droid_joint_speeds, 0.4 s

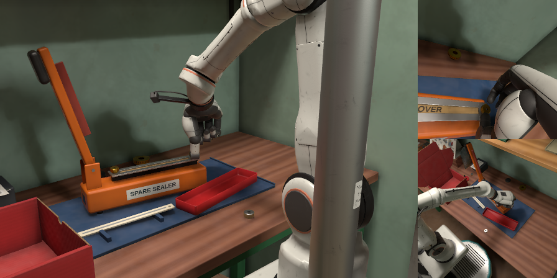R joints 8 2 122 -50 32 54, 596 -123 102, 3 -2 -100, 79 -61 3, 13, tips 24 42 155, 24 91 157, 9 61 106, -14 57 94, -31 56 85. Torso joints 459. Camera -309 541 507, 75 -59 -30, -62 -78 -1

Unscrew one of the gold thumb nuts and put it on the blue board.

[0.00, 0.03, 0.02, -0.05, -0.04, 0.08, 0.91, 0.000, 0.000, 0.000, 0.000, 0.000, 0.000, 0.000, 0.000, 0.000, 0.000, 0.000, 0.000, 0.000, 0.000, 0.000, 0.000]
